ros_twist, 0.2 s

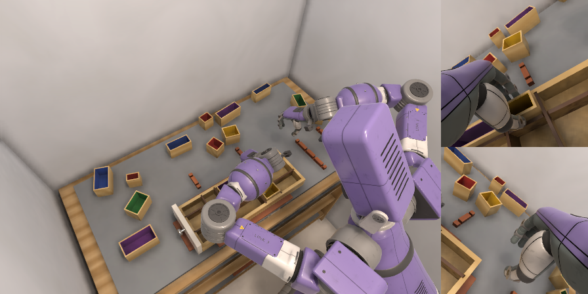R 495 -217 184, 0 0 -100, 100 0 0, 42, tips 12 23 124, 21 79 125, 4 80 125, -10 40 66. L 509 -31 89, -4 -2 -100, -99 13 3, 28, tips 14 -26 125, 23 -69 125, 4 -70 125, -10 -40 66. Base. Camera 147 492 1104, 42 -40 -81, -69 -72 0

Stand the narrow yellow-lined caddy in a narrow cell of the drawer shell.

right_twist: {linear: {x: 0.000, y: 0.000, z: 0.000}, angular: {x: 0.00, y: 0.00, z: 0.00}}
right_gripper: {position: 0.042}
right_thumb: {thumb_x: 0.000, thumb_y: 0.000, thumb_z: 0.000}
right_index: {index_x: 0.000, index_y: 0.000, index_z: 0.000}
right_middle: {middle_x: 0.000, middle_y: 0.000, middle_z: 0.000}
right_ring: {ring_x: 0.000, ring_y: 0.000, ring_z: 0.000}
left_twist: {linear: {x: -0.004, y: -0.002, z: -0.025}, angular: {x: 0.00, y: 0.00, z: 0.00}}
left_gripper: {position: 0.013}
left_thumb: {thumb_x: 0.000, thumb_y: 0.000, thumb_z: 0.000}
left_index: {index_x: 0.000, index_y: 0.000, index_z: 0.000}
left_middle: {middle_x: 0.000, middle_y: 0.000, middle_z: 0.000}
left_ring: {ring_x: 0.000, ring_y: 0.000, ring_z: 0.000}
cmd_vel: {linear: {x: 0.000, y: 0.000}, angular: {z: 0.00}}
